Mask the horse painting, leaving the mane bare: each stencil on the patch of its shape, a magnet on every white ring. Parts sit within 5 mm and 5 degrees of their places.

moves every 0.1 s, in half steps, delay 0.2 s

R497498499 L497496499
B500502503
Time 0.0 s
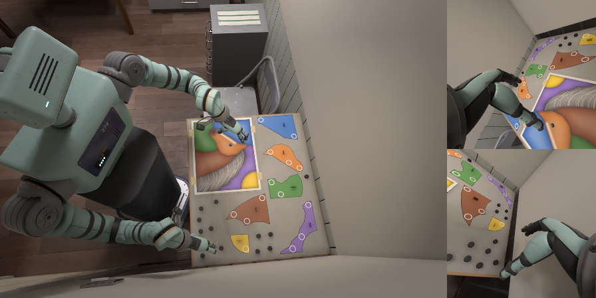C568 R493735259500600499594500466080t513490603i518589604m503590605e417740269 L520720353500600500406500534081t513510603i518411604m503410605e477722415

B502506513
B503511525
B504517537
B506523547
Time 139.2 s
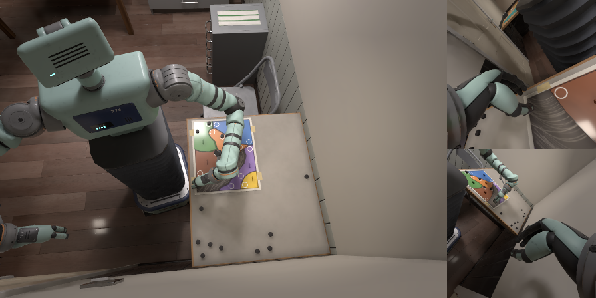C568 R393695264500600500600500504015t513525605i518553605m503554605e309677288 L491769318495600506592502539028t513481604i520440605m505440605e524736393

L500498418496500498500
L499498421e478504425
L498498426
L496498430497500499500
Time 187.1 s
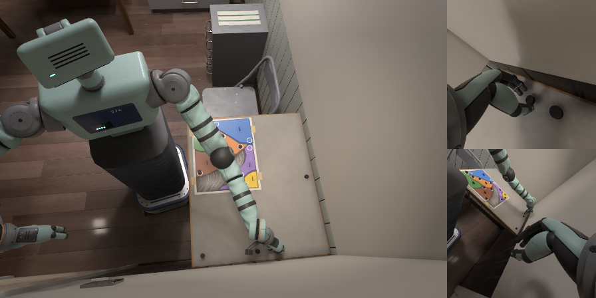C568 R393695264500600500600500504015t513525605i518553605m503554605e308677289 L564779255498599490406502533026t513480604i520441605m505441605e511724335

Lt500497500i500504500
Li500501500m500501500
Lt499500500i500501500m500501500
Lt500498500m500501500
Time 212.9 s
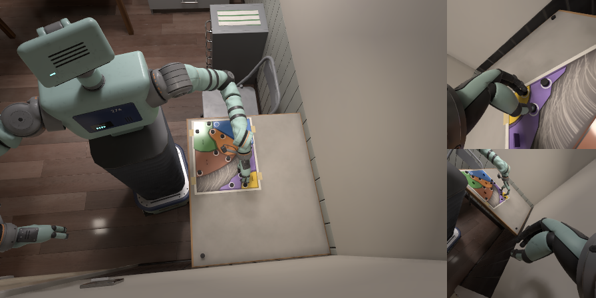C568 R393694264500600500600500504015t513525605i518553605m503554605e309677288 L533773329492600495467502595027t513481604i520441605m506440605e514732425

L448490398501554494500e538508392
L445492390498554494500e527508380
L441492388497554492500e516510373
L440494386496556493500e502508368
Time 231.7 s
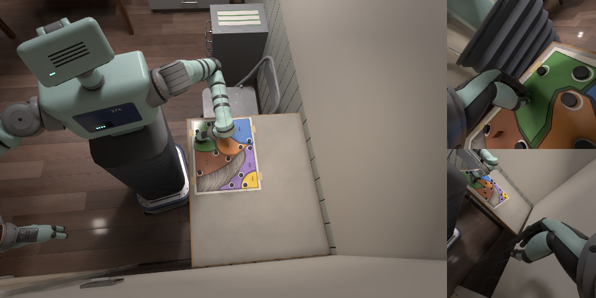C568 R393695264500600500600500504015t513525605i518553605m503554605e309677288 L490779372500600500600500506000t513466603i519453605m506453605e498731441

L503496501500496500500m499503499
Lt500496499m499502500
Lt500497499i500502499
Lt500498499
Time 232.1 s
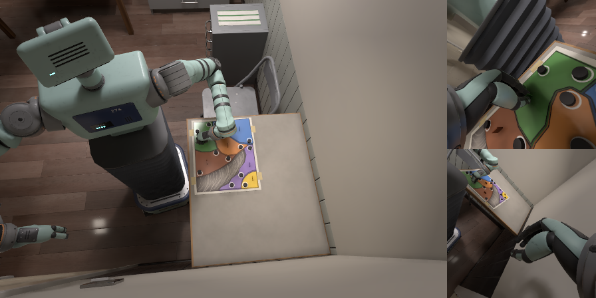C568 R393695264500600500600500504015t513525605i518553605m503554605e309677288 L491779372500600500600500509000t513466604i519454605m505454605e498731441

Li500501500m500501500
Lt500499500
hold
Lm500500499
Lt500499500i500500499
Li500500499m501500500
Lt500501500i500499500m500500501
Li500499501m500499501e493506500
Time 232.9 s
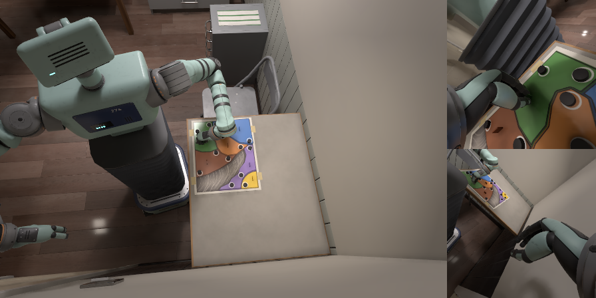C568 R393695264500600500600500504015t513525605i518553605m503554605e309677288 L491779372500600500600500509001t513467605i520454605m505453605e498731441

Lt500502500i500498501m499498500
Lt500503500i500497500m500497500
Lt500506500i500494500m500494500
hold
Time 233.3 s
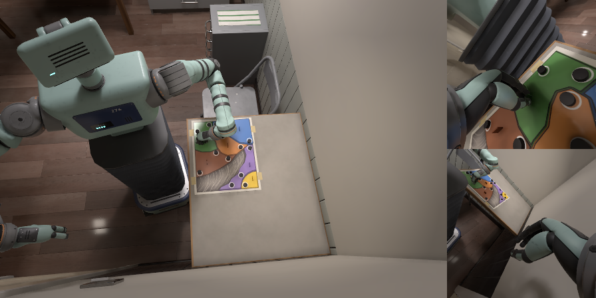C568 R393695264500600500600500504015t513525605i518553605m503554605e309677288 L491779372500600500600500509004t512469605i520452606m505452605e497731441

hold
L501494502
L500486500
L498476501t500501500
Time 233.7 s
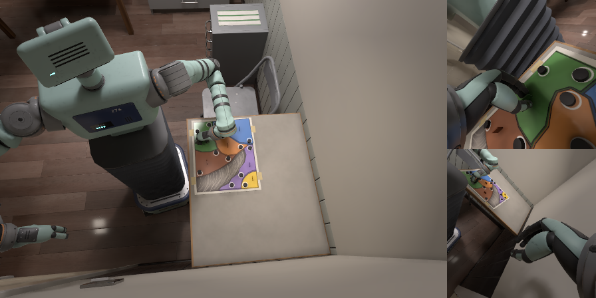C568 R393695264500600500600500504015t513525605i518553605m503554605e309677288 L491779372500600500600500509015t512474604i520446606m505447606e497731441

L503468505
L514464507
L531466513
L547474523498498501500e513470515
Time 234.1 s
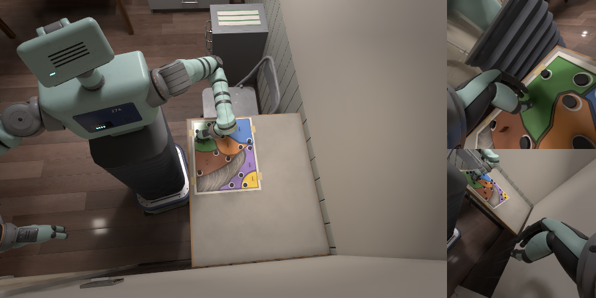C568 R393695264500600500600500504015t513525605i518553605m503554605e309677288 L492773373500600500600500509016t512475604i520446606m505446606e500728442

L565482531e508470516
L581488537500496500500e512468514
L591492542e517466510
L599496546502498499500e521470505
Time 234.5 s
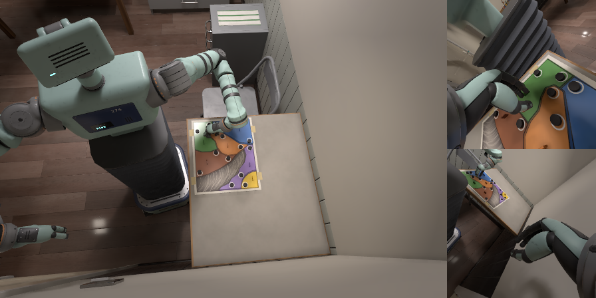C568 R393694264500600500600500504015t513525605i518553605m503554605e309677288 L504769378499600499599501511016t512475604i520446606m505446606e504721445

L598500545501498497500e521478498
L582510539501498497500e515490494
L562518531502498499500e512502489
L543518521
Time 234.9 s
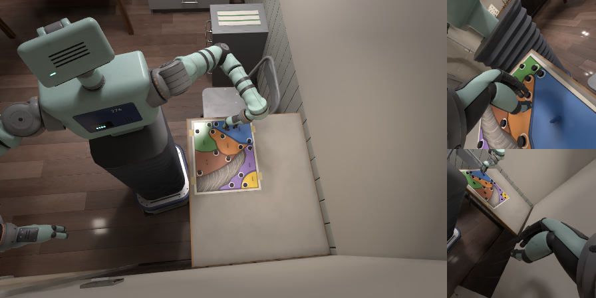C568 R393694264500600500600500504015t513525605i518553605m503554605e309677288 L525769388499600499599501513016t512475604i520446606m505446606e508715446

L525512512
L509504506
hold
L500498500
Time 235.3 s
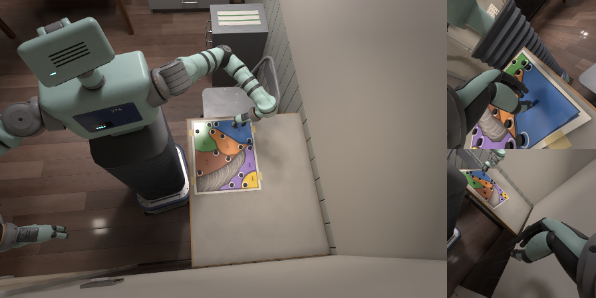C568 R393694264500600500600500504015t513525605i518553605m503554605e309677288 L534772392499600500599501514016t512475604i520446606m505446606e510716444

hold
L498498501
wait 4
L498496501
hold
hold
L499514498
L499530496
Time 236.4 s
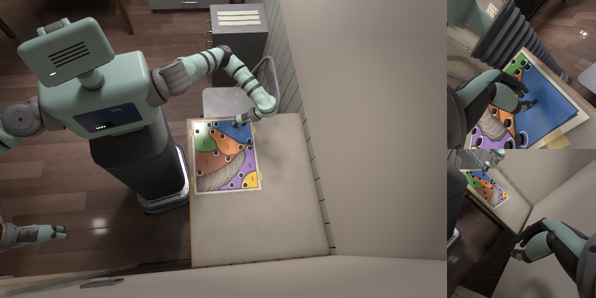C568 R393694264500600500600500504015t513525605i518553605m503554605e309677288 L534772392500600500599500514016t512475604i520446606m505446606e510716444

L499526496
L499516498t500497500i500505500m500503500
L498508501t500495500i500507500m500506500
L499502503i500506499
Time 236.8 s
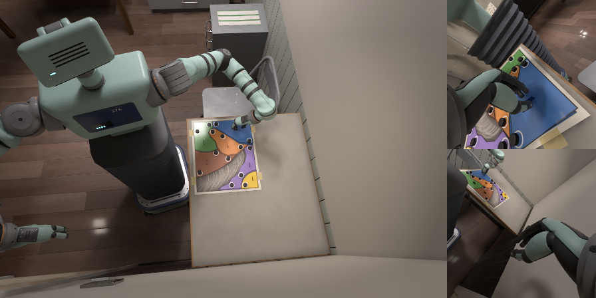C568 R393695264500600500600500504015t513525605i518553605m503554605e309677288 L534777391500600500599500514016t512475604i520446606m505446606e509719442

Li500503499m500502499
Lt501496499i500503499m500502499
Lt500498500i500501500
Lt500498500
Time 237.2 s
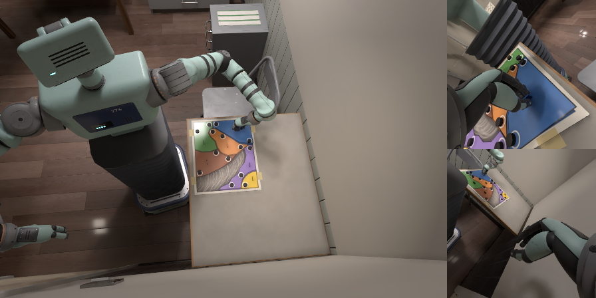C568 R393694264500600500600500504015t513525605i518553605m503554605e309677288 L534779391500600500599500514004t513470604i520453605m505452605e509720442

Lt500495498i499502499m500503499
L498498497500504500500t501492498i499504499m500504499
L497498492500508500500t501493498
hold
L499496498500502500500
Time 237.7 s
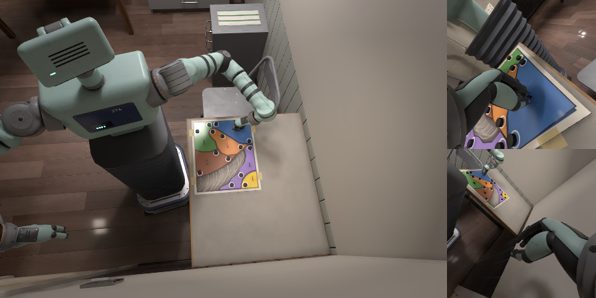C568 R393694264500600500600500504015t513525605i518553605m503554605e309677288 L534779391500600500599500512000t513467604i520455605m505454605e509720441

Lt500496499m500502499
Lt500498499i500502499m500501499
Lt500499500m500501500
Li500501500
Lt500499500m500500501
hold
L498498501499502498500t500499500
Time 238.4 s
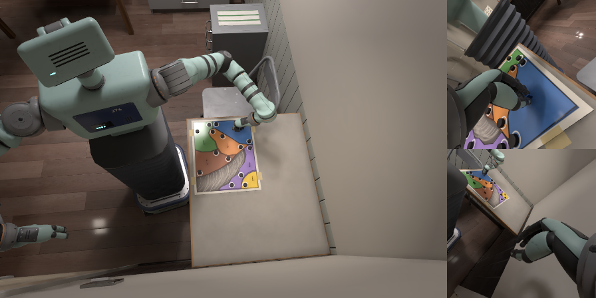C568 R393694264500600500600500504015t513525605i518553605m503554605e309677288 L534779390500600500600500510001t513468605i520454606m505454605e510720441

Li500500499m500500499
L500498500500504500500t500500499
hold
Li500501500
Lt500497500i500502500m500501500
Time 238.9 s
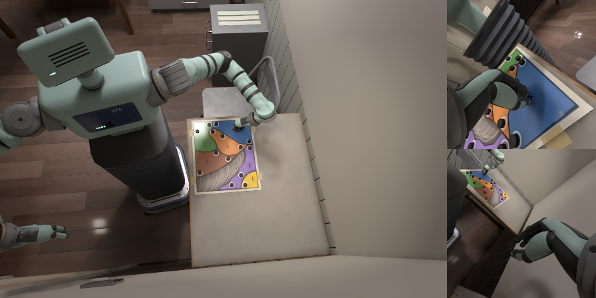C568 R393694264500600500600500504015t513525605i518553605m503554605e309677288 L534779390500600500600500508002t513468605i520454605m505454605e510720441

Lt500493498i499504499m500503499
Lt500492498
Lt500494498
Lt500496499i499502499m500501499
Lt500498500m500501500
Lt500499500i500501500m499500500
L498496501500504500500
L498498501500506500500t500499499
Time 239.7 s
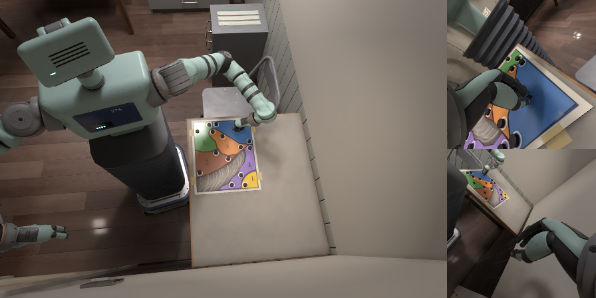C568 R393694264500600500600500504015t513525605i518553605m503554605e309677288 L534779390500600500600500508000t513467604i520455605m506455605e510720441

L499498498m501500500
Lm501500500
hold
hold
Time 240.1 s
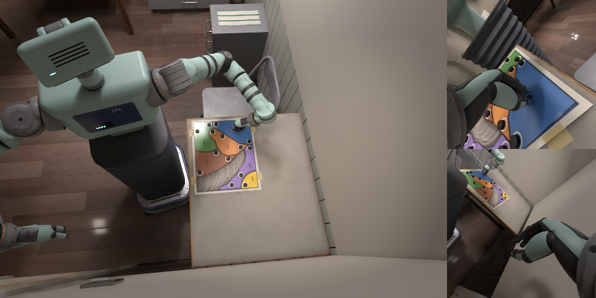C568 R393695264500600500600500504015t513525605i518553605m503554605e309677288 L534779390500600500600500505001t513468604i520454606m505454605e511720440

Lt500498500
Lt500497499i499502499
Lm500501499
Lt500498500m500501500
hold
L498496501500504500500t500496499i500503499m500501500
L498496501500506500500
L500498500500504500500t500497499i500502500
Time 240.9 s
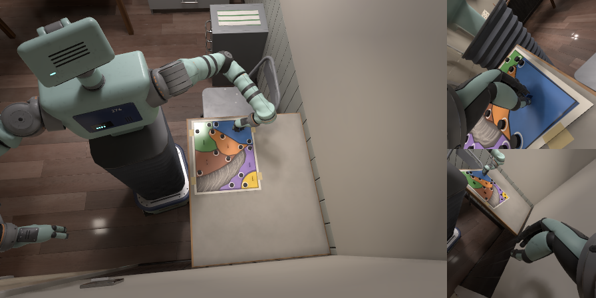C568 R393694264500600500600500504015t513525605i518553605m503554605e309677288 L534779390500600500600500505001t513468605i520454605m506455605e511720440

hold
Lt500499500
Lm499500500
hold
Li500501499
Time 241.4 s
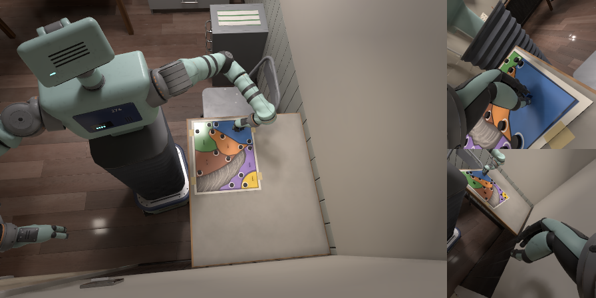C568 R393694264500600500600500504015t513525605i518553605m503554605e309677288 L534779390500600500600500502001t513468605i520454606m505455605e512720440

hold
Lt499499499m501500500
Lt499499500
Lt499500500i500501500m499500500
Lt500501500i500499500m499499500
Lm499498500
Lt500502500i500498500m500497500
Lt500503500i500497500m500497500
